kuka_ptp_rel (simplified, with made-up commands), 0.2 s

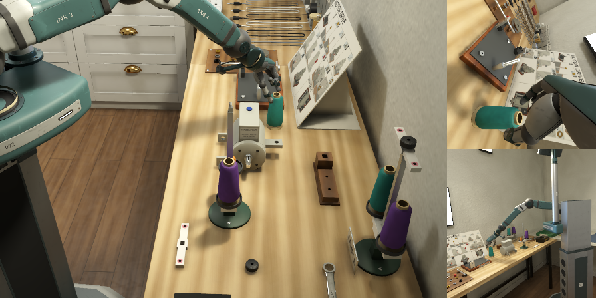R joints -72 70 63 3 -39, 306 712 113, 43 9 -90, -20 98 0, 34, tips 15 13 125, 15 81 125, 6 43 74. Torso joints 762. Base. Camera 914 -401 848, -46 65 -60, 81 58 0

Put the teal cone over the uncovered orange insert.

PTP_REL {A1 0.32, A2 2.15, A3 -1.85, A4 -0.29, A5 -0.23}
